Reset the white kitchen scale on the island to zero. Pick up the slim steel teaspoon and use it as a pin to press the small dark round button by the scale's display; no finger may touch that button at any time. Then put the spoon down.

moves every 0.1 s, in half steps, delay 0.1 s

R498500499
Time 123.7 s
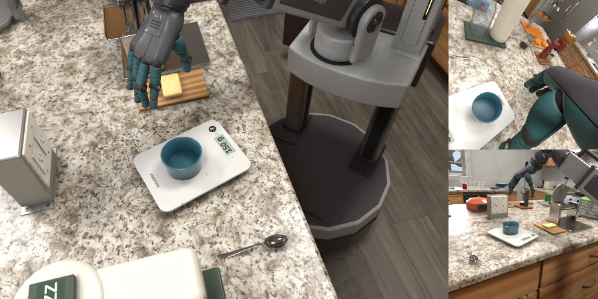C552 R467623384499600500448499414093t515490622i521603619m504605623r487605619l472602598e494587422

hold
Ri501500500r500493502l500498501
Ri502500500m501500500r500464501l501481507
Rm502500500r501442485l504457503
Rm502500500r503439464l509440482
Ri501500500r504462462l509452467
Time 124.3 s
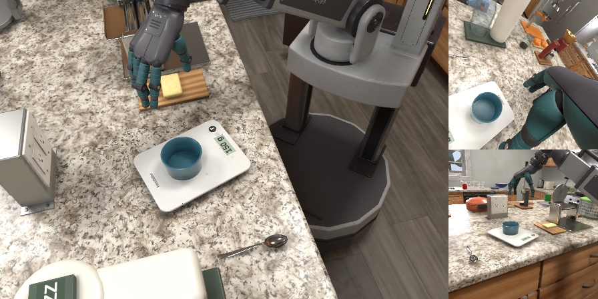C552 R467623384499600500448499414093t515490622i523603619m505605623r487570620l473581605e494587422

Rr503484472
Rr501497491l502495487
Rr500499494l502498494
R509504487t500504500i500497501m500496500
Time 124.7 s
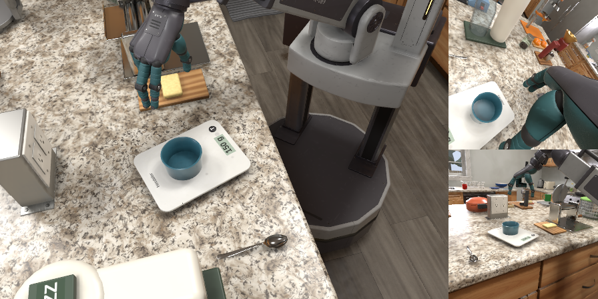C552 R467623384499600500448499414093t515490622i524603619m506605623r491532581l481534574e494587422

R524508470501498503500t500507500i500494502m500493500
R541514450500494504500t500510500i500491503m500490500
R556520431501490507500t500511500i500492502m500489500
R566524422500486509500t500511500i500491502m500489500
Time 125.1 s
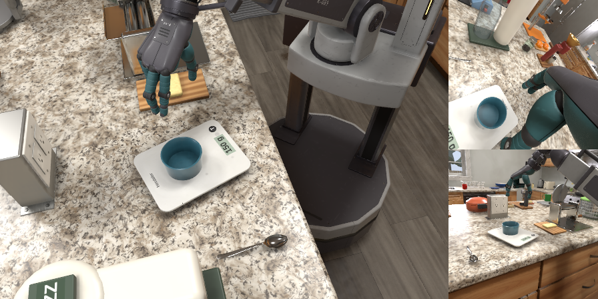C552 R472625378498600500450499413086t515497622i524598621m506598623r491532579l482532571e499588418

R567526420499484511500t500511500i500491501m500489500
R567526420499480513500t500510500i500490501m500489500
R567528420500476516500t500507500i500489500m500489500
R567528425499474518500t500506500i500489500m500489500
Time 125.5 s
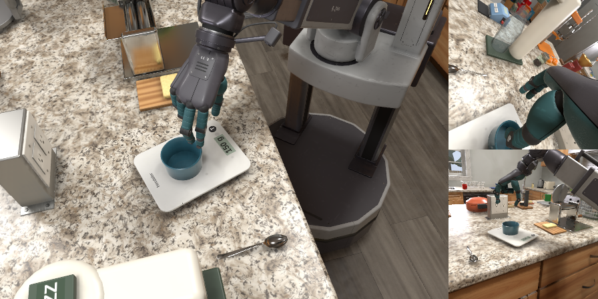C552 R486630362489599500461495408060t515510622i524586623m506584623r491532579l482532571e512594406

R565530428498472520500t500505500i500489500m500489500
R558532432497470521500t500506500i500490500m500489500
R553530438497470521500t500507500i500495500m500495500
R548530446500470521500t500507500i500494500m500496500
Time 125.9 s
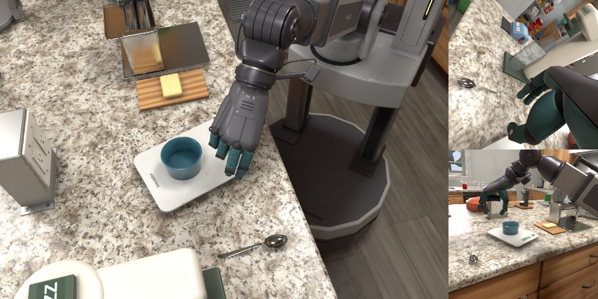C552 R500636346475597496481491402039t515518622i524572623m506570623r491532579l482532571e524601396

R542532452500470521500t500507500
R538534457498470520500
R536536460498470520500t500505500
R529536468499472518500t500504498i500497499m500497499r500500499
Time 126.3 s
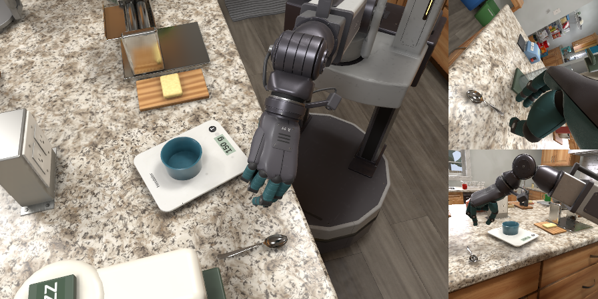C552 R510643335461592489504490401026t515525622i524566623m506567623r491532579l482532571e532608389

R520534477499478515500t500508497i499495499m500495498r500499496l501500497
R510530485499484511500t500501500i500501500m501500500r500500499l501500500
R507528492499490506500l500500501
R502520496m500503501
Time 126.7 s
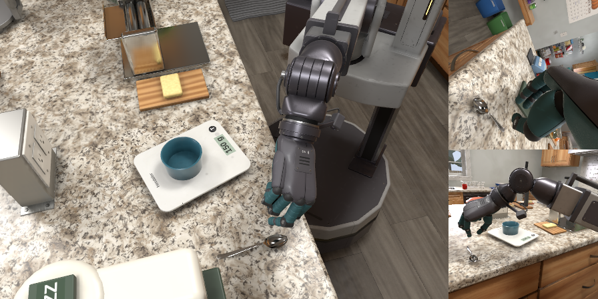C552 R515650330453586482522491403016t515532620i523563622m506563622r491531577l482532569e536615387

Ri500501500
hold
hold
hold
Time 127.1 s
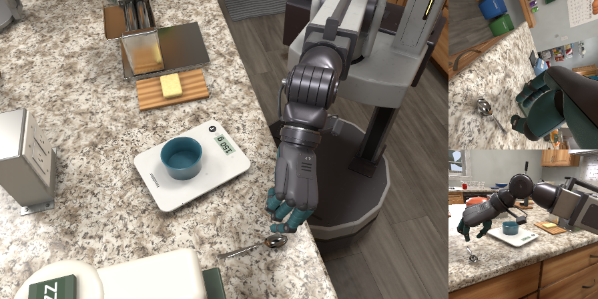C552 R515652329452586480524491403022t515529622i524566623m506566623r491532578l481532570e536618387

hold
R496500500
hold
hold
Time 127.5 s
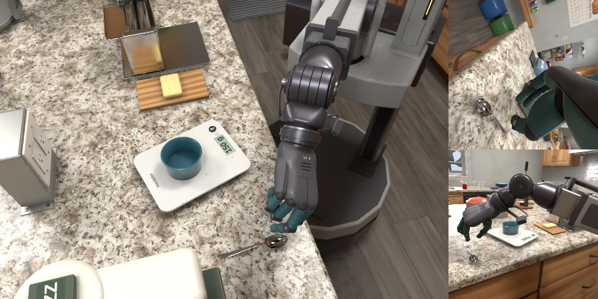C552 R515652329452586480524491403022t515529622i524566623m506566623r491532578l481532570e536618388

R498504499
R498522499
R498544499
R498556499
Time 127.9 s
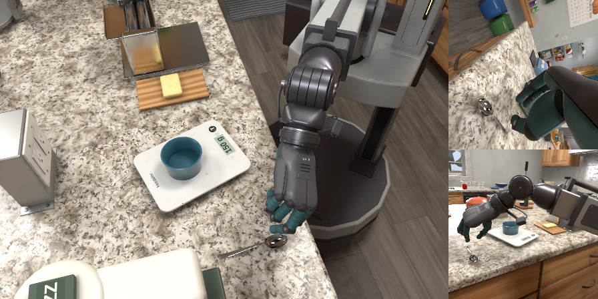C552 R515654329453586480524491403022t515529622i524566623m506566623r491532578l481532570e536619387

R500560500
R500550500
R498532499
R498516499
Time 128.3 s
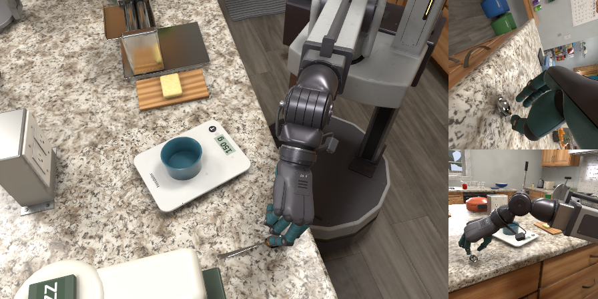C552 R515666329452586480524491403022t515529622i524566623m506566623r491532578l481532570e537629388

hold
hold
hold
R497502501
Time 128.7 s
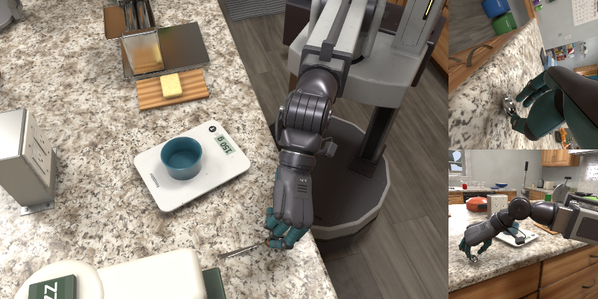C552 R515668329452586480524491403022t515529622i524566623m506566623r491532578l481532570e537630388

R499504502
R499506502
R499506502
R499508502
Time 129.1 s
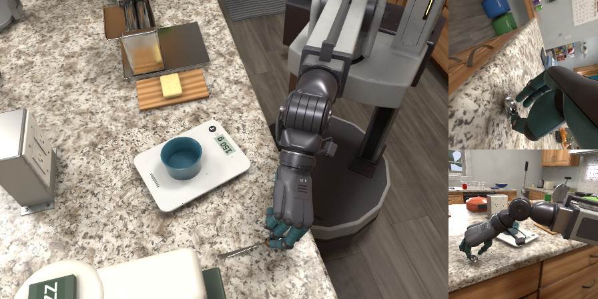C552 R515668329452586480524491403022t515529622i524566623m506566623r491532578l481532570e537631388

R499508502
R497508501
R497508501
R498508499
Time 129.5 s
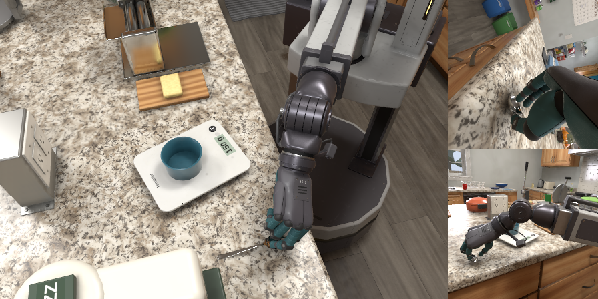C552 R515670330452586480524491403022t515529622i524566623m506566623r491532578l481532570e537632389

R498508499
R498508499
R497510501
R497510501
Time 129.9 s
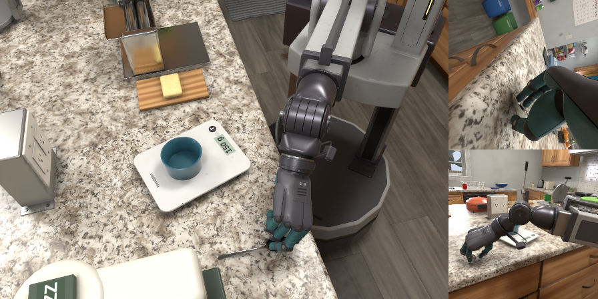C552 R515672330452586480524491403022t515529622i524566623m506566623r491532578l481532570e537634389

R498500499
hold
hold
Ri501499500
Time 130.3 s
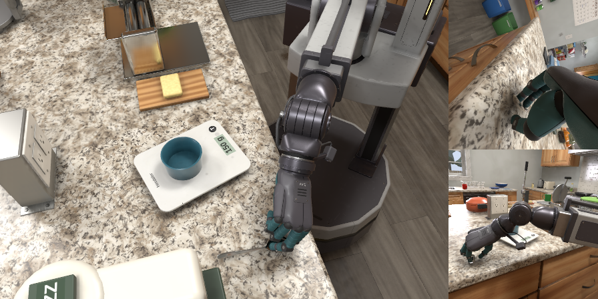C552 R516672330452586480524491403022t515529622i523566623m506566623r491532578l481532570e537634389

hold
hold
hold
Rt500501500m500499500
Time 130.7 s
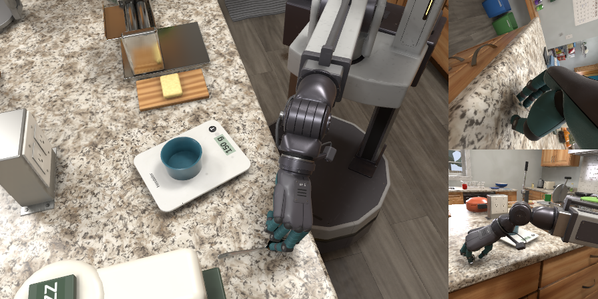C552 R516672330453586480524491403022t515529622i524566623m506566623r491532578l481532570e537634389

Rt500504500i500497500m500496500
Rt500505500i499496500m500495500
Rt500505500i499496500m500495500
R496502500t500504500i500495499m500495500
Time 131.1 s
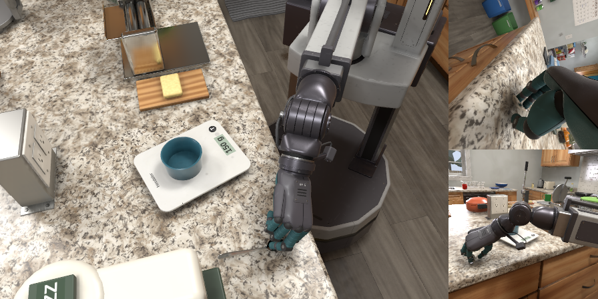C552 R516672330453586480524491403016t515532622i524564623m506563623r491532578l481532570e537634389

Rt500504500i500495499m500495500
Rt500504500m500495500
R497500501502500501500t500504500i500498500m500495500
Rt500499500i500503501m500495500
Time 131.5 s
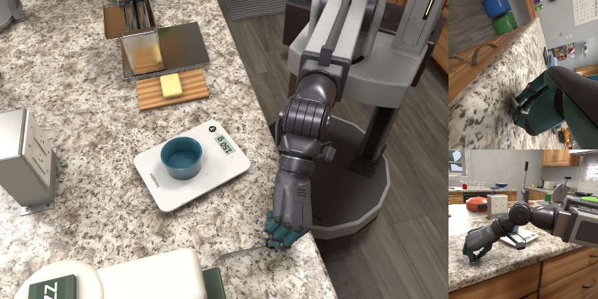C552 R515672330453586480524491403007t515537622i524560622m506557623r491532578l481532570e537634389

Rt500505498i499500500m500498499l501500500
R498502499t501512495i499496499m500496497r500499496l501500497
Rt502518492i499492498m499493495l502499496
Rr500499496
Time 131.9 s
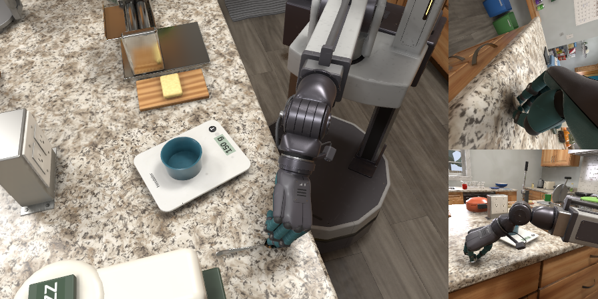C552 R515672330452586481524492403004t515538622i523561622m506555623r491531577l482532570e537634389

Rt502515494i499491498m499492496r500499496l502500496
Rm500491496r500499496l502500496
Rr500499496l501500496
Rr500499496l501499496
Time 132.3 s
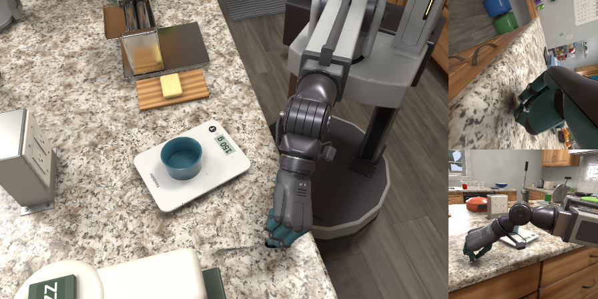C552 R515672330452586481524491403002t515540621i523560622m506555622r491530573l483531564e537634389

hold
R497494501r500499496l501500497
R499482502
R501462507500500496500t501510496i499495499m499493497r500500496l500500498
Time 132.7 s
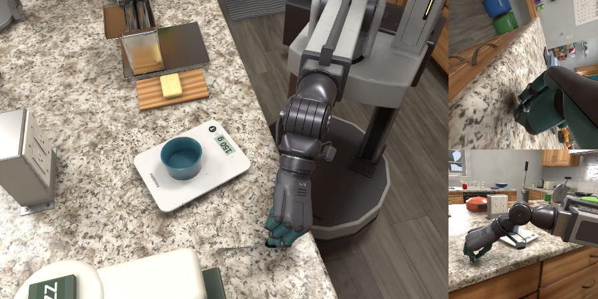C552 R515671330452586481524492403001t515541621i523559622m507554622r492529569l483530560e537633389

R499444513499502490500t501508497i500497499m498494497r500500496l500501498
R496426528499504481500t501509497m498493497r500500496
R494412540498506471500t501511496i499496499m499492496
R490412552497506464500t501513495i499495499m500491496r500500497
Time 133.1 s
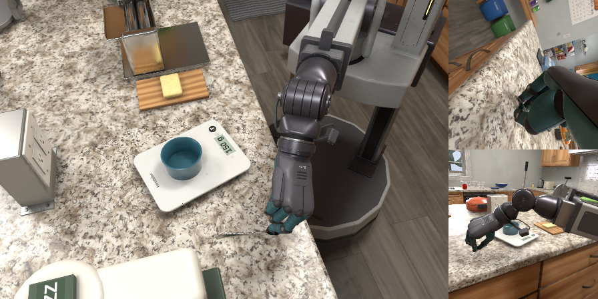C552 R516660333458589481522489403001t515540621i523558622m506555623r492529565l483531556e535624391

R485420556496508461500t502514494i499494498m500491495
R480430557496508461500
R477438558496508461500t502515494i499493498m498489495
R473444561498508462500t501515494
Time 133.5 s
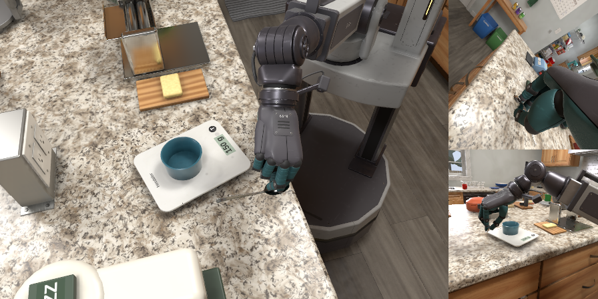C552 R514643345482596480513482402001t516541621i523558622m507554622r492529564l483531556e526610401

R471450562499508461500
R469456561497508460500
R466462561497506460500
R465466560496506461500
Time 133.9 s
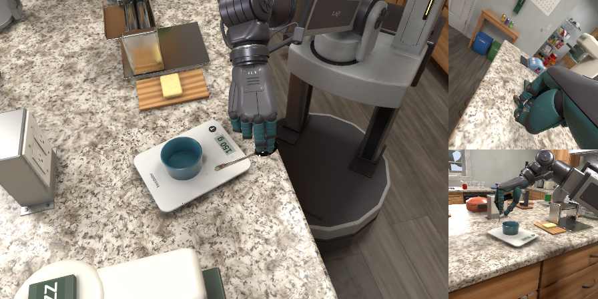C552 R510632358509597478501478403001t515540621i523558622m505554623r492529564l483531556e514602413

R462472561498508462500
R459478562499508461500
R457482561497508460500
R456488560497508460500
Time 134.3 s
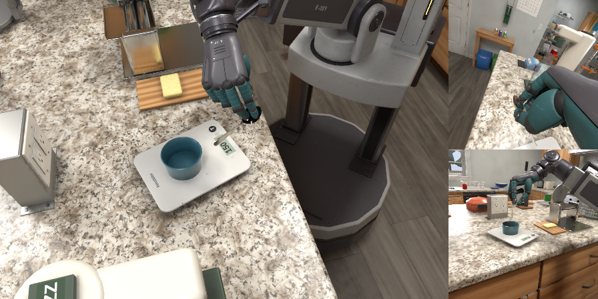C552 R503626371534591475490477403001t515540621i523558622m505554623r492529564l483531556e502600424

R455494562499508461500
R453502561499506461500
R452508558496506461500
R450516557496508461500
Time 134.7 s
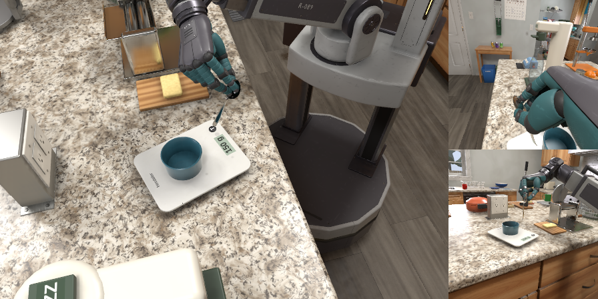C552 R495623384557577470478480405001t515540621i523558622m505554623r492529564l483531556e489604436

R451526555499508461500
R457532545499506465500
R465534531499504472500
R472534517499504481500
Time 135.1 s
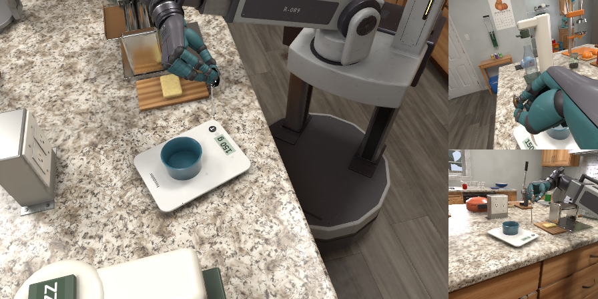C552 R486627395574558465468485407001t515540621i523558622m505554623r492529564l483531556e477614447

R479530509499502486500t501514495m500490495
R486520504500502491500t501513495
Rt501510496i500495499m500492496
R499502497i500496499
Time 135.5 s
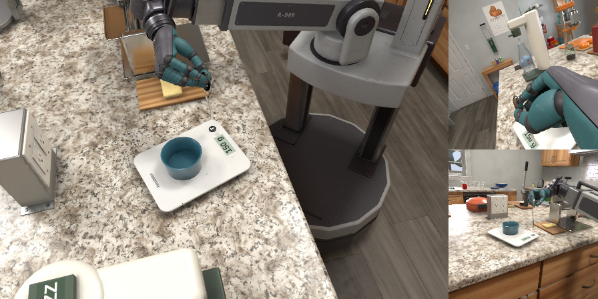C552 R482633398579548463464488407001t515540622i523558622m505554623r492529564l483531556e472622450

hold
hold
hold
hold
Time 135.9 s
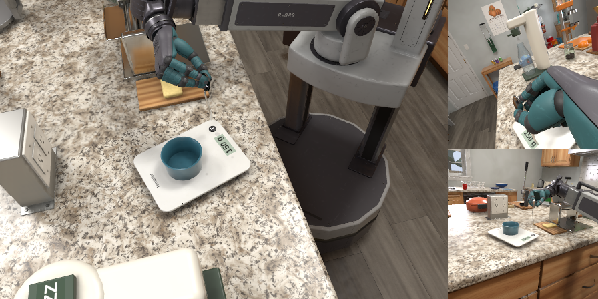C552 R482633398579548463464488407001t515540622i523558622m506554623r492529564l483531556e472622450

hold
R501500498
hold
R499500497
